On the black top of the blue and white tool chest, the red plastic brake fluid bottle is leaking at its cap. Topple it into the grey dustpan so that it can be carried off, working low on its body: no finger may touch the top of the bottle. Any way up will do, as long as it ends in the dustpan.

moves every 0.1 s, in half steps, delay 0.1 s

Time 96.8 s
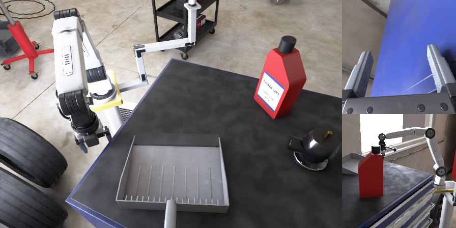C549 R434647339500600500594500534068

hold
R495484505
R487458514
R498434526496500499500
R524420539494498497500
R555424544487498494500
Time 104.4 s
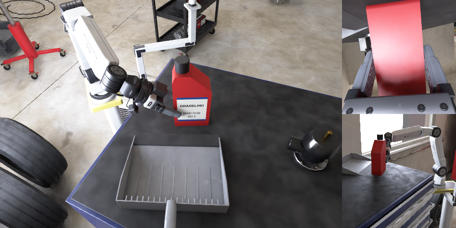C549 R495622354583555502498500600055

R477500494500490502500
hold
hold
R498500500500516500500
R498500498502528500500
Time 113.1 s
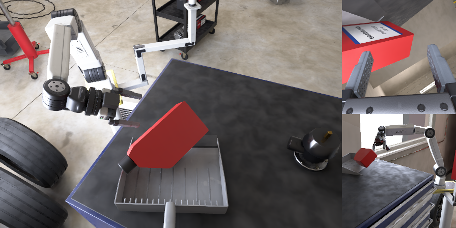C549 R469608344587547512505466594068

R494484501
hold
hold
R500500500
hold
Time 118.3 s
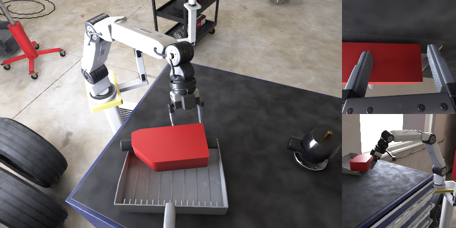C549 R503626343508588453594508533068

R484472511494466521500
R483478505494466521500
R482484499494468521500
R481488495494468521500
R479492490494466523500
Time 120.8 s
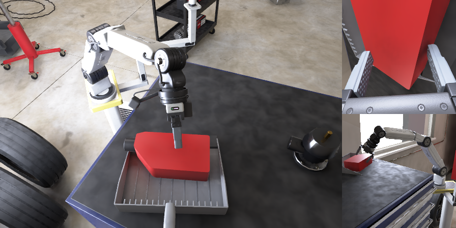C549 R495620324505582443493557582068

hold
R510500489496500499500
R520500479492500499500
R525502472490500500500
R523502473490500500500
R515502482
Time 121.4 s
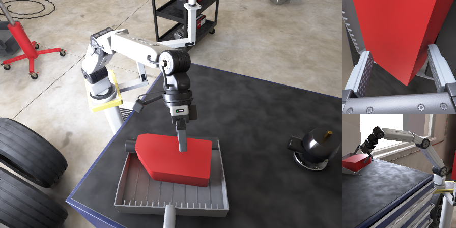C549 R499620320505579439493562579068

hold
hold
hold
R497478520
R493456541
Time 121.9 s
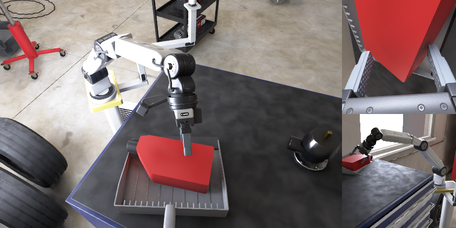C549 R500619320505578437493563578068

R490436561
R489432567
R489434563
R491446551
R493468529
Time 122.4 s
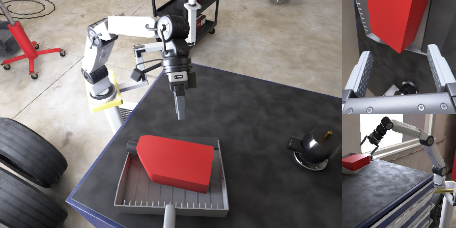C549 R497603335505578437493563577068

hold
R500500502
hold
hold
hold
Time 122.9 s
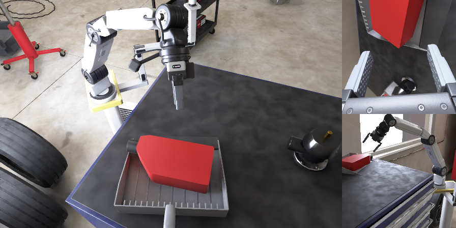C549 R497601336505578437493563578068

hold
hold
hold
hold
hold
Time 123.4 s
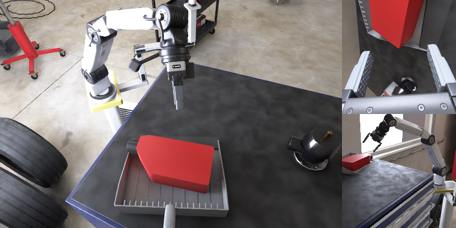C549 R497601336505578437493563578068

done
